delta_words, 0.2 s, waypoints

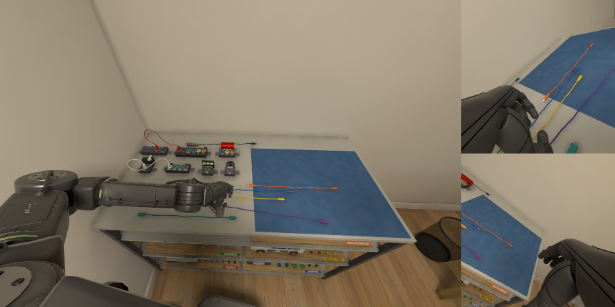R 472 313 113, 0 100 0, 21 0 98, 81, tips 13 -10 103, 18 89 104, 3 90 105, -11 90 102, -24 88 86. L -10 554 302, 25 97 -4, -44 8 -89, 11, tips 14 -22 90, 14 -56 91, 6 -36 62, -9 -34 56, -18 -33 50. Base. Head 13 46. Camera 684, 0 72 70, 100 0 0

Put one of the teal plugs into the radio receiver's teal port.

R right 0 tipaway 0t500500500i500500500r500500500 L right 25 down 6 near 29 tipnear 7 ccw 11 tipright 3 open 1t500501500i500500500m500500500l500500500 B500500500
